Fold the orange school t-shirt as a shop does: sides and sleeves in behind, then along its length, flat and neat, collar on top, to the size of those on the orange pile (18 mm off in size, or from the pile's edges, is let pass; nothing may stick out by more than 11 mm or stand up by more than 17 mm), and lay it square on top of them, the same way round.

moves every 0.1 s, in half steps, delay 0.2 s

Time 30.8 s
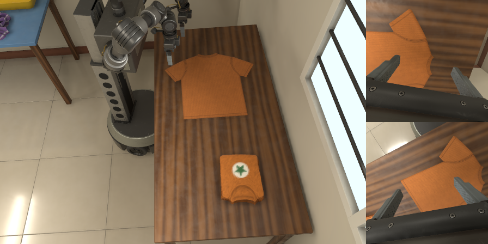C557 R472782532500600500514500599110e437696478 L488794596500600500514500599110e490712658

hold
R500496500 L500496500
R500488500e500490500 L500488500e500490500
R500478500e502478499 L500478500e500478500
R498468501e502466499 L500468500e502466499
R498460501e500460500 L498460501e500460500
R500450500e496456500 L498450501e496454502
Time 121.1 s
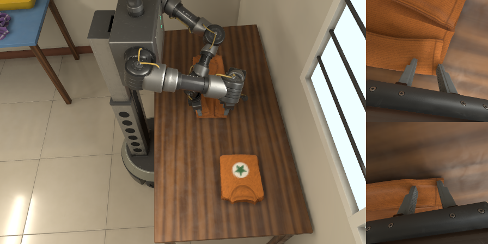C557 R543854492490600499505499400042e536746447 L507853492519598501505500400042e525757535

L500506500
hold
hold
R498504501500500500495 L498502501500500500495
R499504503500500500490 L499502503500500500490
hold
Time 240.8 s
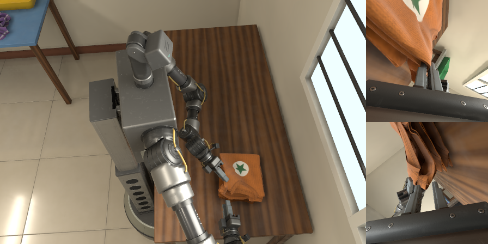C557 R531834355495524597464590475023e509751277 L534827378564552443538414466005e501801484

L507496501481500478500
L508496503481500478500
L507496501482500480500
L505498502484500483500
L504498500487500486500
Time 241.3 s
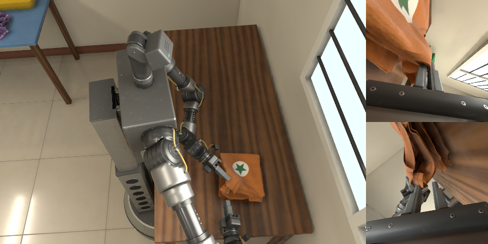C557 R531834355495524597464590475023e509751277 L536826378571528436521404481005e499803485

hold
hold
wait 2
R502500505503502501503
R505500511503504503500
R507500516506506504500
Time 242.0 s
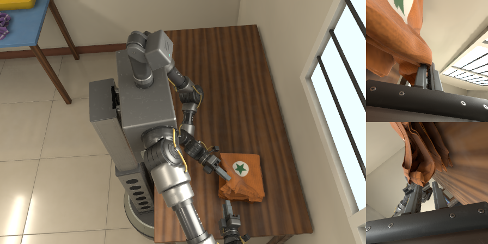C557 R532834355495524597464590475023e509751277 L537826378573518434513402488005e496804485

R508500518507508506500
R510500522507510506500
R509500525507510506500
R508500527507508506500
R506498528509508505500
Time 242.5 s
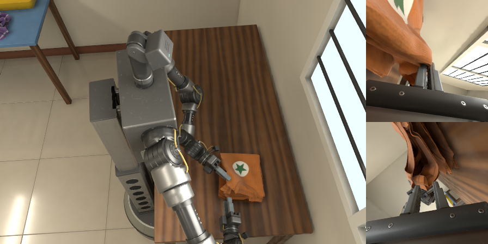C557 R533834358499520598460590482026e508755278 L537826378573518434513402488005e496804485

R506498528509508505500
R503500527506508504500
R504500523504508505500
R502498519503506503500
hold
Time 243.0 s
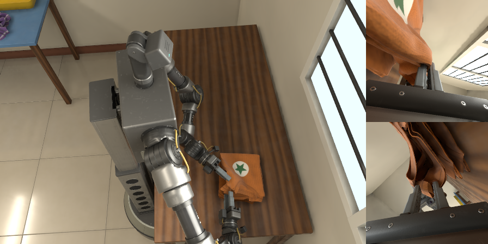C557 R535834366506512599454588492026e508761280 L537826378573518434513402488005e496804485

R500500504
hold
hold
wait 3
R500500504
R501500508
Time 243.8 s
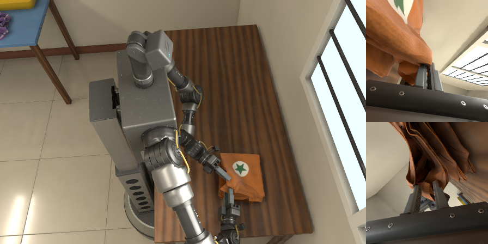C557 R536834369509511599453588494026e507763281 L537826378573518434513402488005e496804485

R502498510
R502498510e509502505
R501500506e509502505
hold
hold
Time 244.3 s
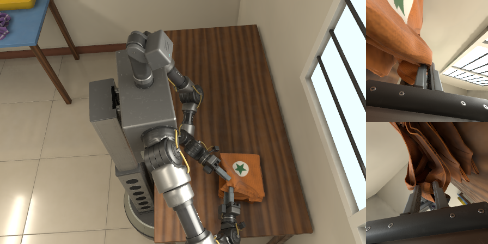C557 R536833371509511599453588495026e508763282 L537826378573518434513402488005e496804485

R498500501501500502497
hold
hold
R500500500499500498497
hold
R500498500500500500497
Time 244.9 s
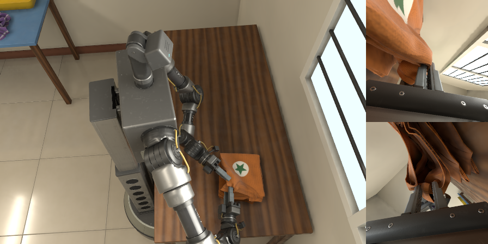C557 R536834371509511599452587495023e509763282 L537826378573518434513402488005e496804485

hold
R500500500500500500497
hold
R500500500500500500497
hold
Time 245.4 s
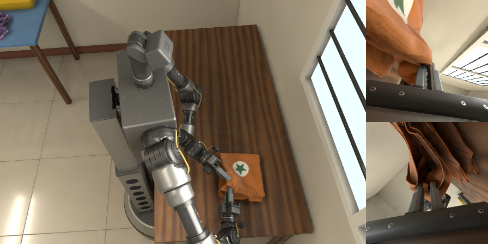C557 R536833371509511599452588495014e509763282 L537826378573518434513402488005e496804485

R499500503500500500497
hold
R500500500500500500497
hold
hold
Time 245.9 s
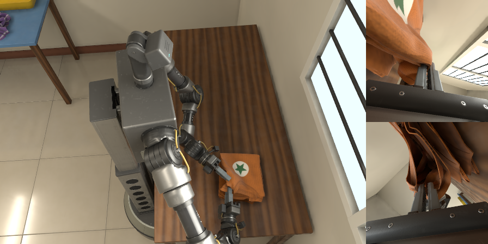C557 R536834371509511599452588495007e509763282 L537826378573518434513402488005e496804485

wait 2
R502502499500500500506 L500498500497500499500
R504502498499500498500
R505504498497500497500
R507506497
R510506498497500497500
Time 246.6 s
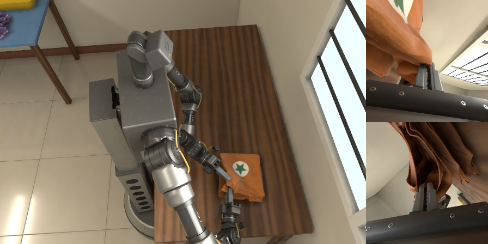C557 R536834371509511599453588495003e509763282 L537826378573517434513401489005e496804485

R510506498497498497500
R507504497
R505504498497500499500
hold
L499498503
